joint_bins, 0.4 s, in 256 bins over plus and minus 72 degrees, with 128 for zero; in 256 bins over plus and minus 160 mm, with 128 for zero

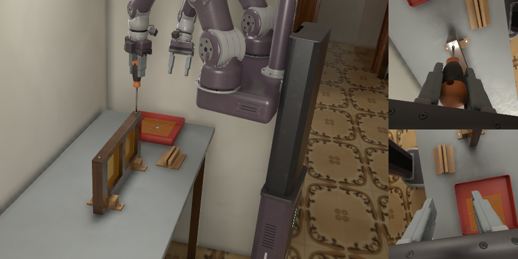R joints 27 39 20 99 30 41 25, 387 -272 313, -8 42 -91, 98 19 0, 57. L joints -30 32 25 82 0 41 100, 442 -33 370, 0 0 -100, -94 35 0, 33. Torso joints 939. Base. Camera -326 1354 928, 32 -84 -44, -92 -39 8

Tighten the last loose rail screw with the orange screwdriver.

128 128 128 128 128 128 128 154 128 128 128 128 127 128 39 0 128 128 128 128
